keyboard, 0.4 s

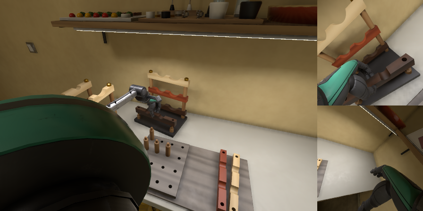R 429 193 93, 0 100 0, 82 0 57, 96, tips 15 -12 123, 21 106 124, 4 106 125, -13 107 122, -28 104 102. L -28 514 707, 2 100 3, -53 4 -84, 21, tips 15 -26 124, 24 -62 125, 6 -62 125, -10 -42 56, -22 -42 51. Base. Head 56 33. Camera 616, -1 55 84, 100 1 0

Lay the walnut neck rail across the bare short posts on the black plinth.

L> a4 f3 x14
